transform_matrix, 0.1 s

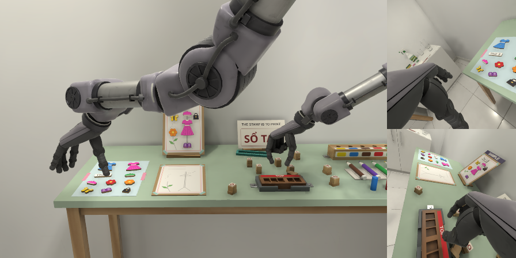R 187 -392 75, -1 16 -99, 96 -27 -5, 19, tips 15 23 124, 23 70 125, 5 44 74, -11 40 67, -27 37 60. L 623 -3 150, 0 0 -100, -100 0 0, 96, tips 15 12 123, 26 -105 124, 5 -106 125, -16 -106 122, -40 -102 103. Base. Camera 96 571 477, 36 -89 -30, -93 -37 -2
right matrix: 0.271 0.962 -0.007 0.187 0.950 -0.267 0.160 -0.392 0.152 -0.050 -0.987 0.075; gripper: 0.019; thumb: 0.015 0.023 0.124; index: 0.023 0.070 0.125; middle: 0.005 0.044 0.074; ring: -0.011 0.040 0.067; little: -0.027 0.037 0.060
left matrix: 0.000 -1.000 -0.001 0.623 -1.000 0.000 0.000 -0.003 0.000 0.001 -1.000 0.150; gripper: 0.096; thumb: 0.015 0.012 0.123; index: 0.026 -0.105 0.124; middle: 0.005 -0.106 0.125; ring: -0.016 -0.106 0.122; little: -0.040 -0.102 0.103
base: 0.000 0.000 0.000

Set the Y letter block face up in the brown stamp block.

right matrix: 0.463 0.886 0.025 0.183 0.878 -0.463 0.119 -0.397 0.117 -0.033 -0.993 0.075; middle: 0.005 0.044 0.075
left matrix: 0.000 -1.000 0.000 0.623 -1.000 0.000 0.000 -0.003 0.000 0.000 -1.000 0.150
